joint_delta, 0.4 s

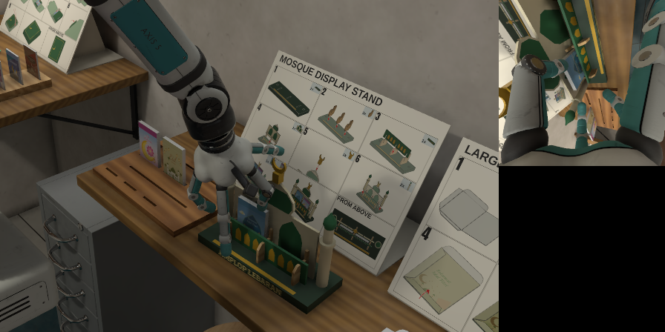R joints 9 14 130 18 16 -136, 536 -51 139, 35 3 -94, -34 94 -9, 78, tips 0 -47 147, 113 -37 129, 28 38 147, -28 39 147, -112 -37 129. Torso joints 702. Base. Camera -108 -725 811, 59 59 -54, 73 -69 4

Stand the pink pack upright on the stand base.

R377480534330474787499t500500500i500500500m499499500r500500500l500500500 B500500500
